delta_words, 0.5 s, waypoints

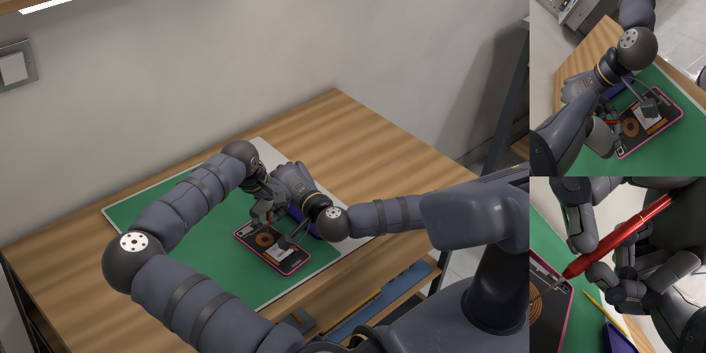R 45 961 1072, -26 64 73, -52 -72 45, 0, tips 35 65 102, 21 42 64, 5 40 64, -10 38 59, -22 38 55. L 26 951 927, -17 98 -9, -75 -18 -63, 0, tips 18 -36 106, 18 -57 108, 6 -45 63, -11 -43 56, -22 -42 51. Base. Camera 1796, 2 66 75, 100 -2 0

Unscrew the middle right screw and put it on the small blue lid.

R away 1t500500500i500500501m500500500r500500500l500500500 L down 2 near 1 ccw 20t500492496i501505498m500500500r500500500l500500500 B500500500
